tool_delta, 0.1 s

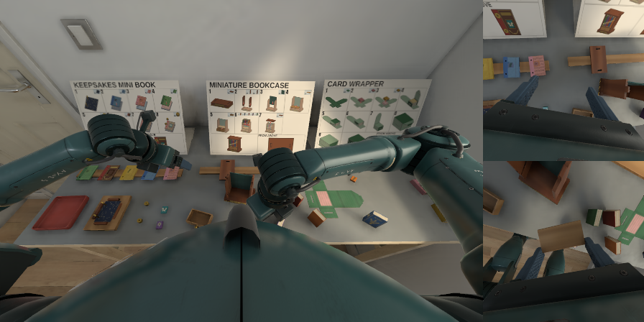R 73 414 173, 5 99 10, 84 -10 54, 79. L -210 381 315, 12 89 43, 96 1 -27, 93. Base. Head 0 50. Camera 539, 0 76 65, 100 0 0

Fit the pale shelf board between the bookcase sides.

R503476502494502518497 L500500500
